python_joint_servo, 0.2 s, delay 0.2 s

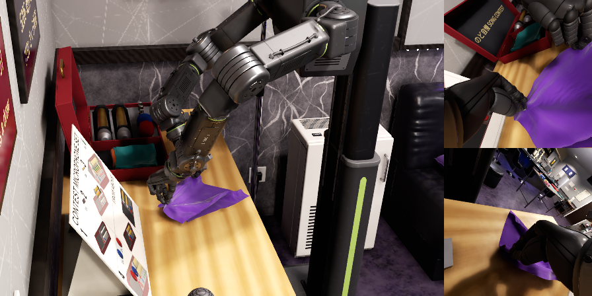R joints 47 15 -81 75 89 -67 -81, 378 41 43, -1 2 -100, -65 76 2, 0, tips 11 33 104, 18 34 102, 5 40 105, -9 36 47, -18 35 43. L joints 88 33 -148 94 152 12 -56, 478 161 43, 0 0 -100, -67 74 0, 0, tips 13 -32 105, 21 -41 105, 5 -38 104, -9 -36 47, -18 -35 42. Torso joints 845. Base. Camera 612 1489 911, -18 -86 -47, -98 19 3
right.servo_j([0.826, 0.264, -1.417, 1.315, 1.561, -1.163, -1.422])
right.gripper.move(0.000)
right.move_thumb(0.011, 0.033, 0.104)
right.move_index(0.018, 0.034, 0.102)
right.move_middle(0.005, 0.040, 0.105)
right.move_ring(-0.009, 0.036, 0.047)
right.move_little(-0.018, 0.035, 0.043)
left.servo_j([1.534, 0.584, -2.575, 1.636, 2.651, 0.206, -0.975])
left.gripper.move(0.000)
left.move_thumb(0.013, -0.032, 0.105)
left.move_index(0.021, -0.041, 0.105)
left.move_middle(0.005, -0.038, 0.104)
left.move_ring(-0.009, -0.036, 0.047)
left.move_little(-0.018, -0.035, 0.042)
torso.move(0.845)
base.move(0.000, 0.000, 0.000)

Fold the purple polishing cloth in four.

right.servo_j([0.841, 0.268, -1.409, 1.553, 1.452, -1.064, -1.011])
right.move_thumb(0.016, 0.061, 0.089)
right.move_index(0.015, 0.026, 0.098)
right.move_middle(0.003, 0.027, 0.096)
right.move_ring(-0.009, 0.035, 0.047)
left.servo_j([1.666, 0.739, -2.536, 1.717, 2.499, -0.044, -1.047])
left.move_thumb(0.016, -0.062, 0.089)
left.move_index(0.015, -0.026, 0.098)
left.move_middle(0.003, -0.026, 0.096)
left.move_little(-0.018, -0.034, 0.043)
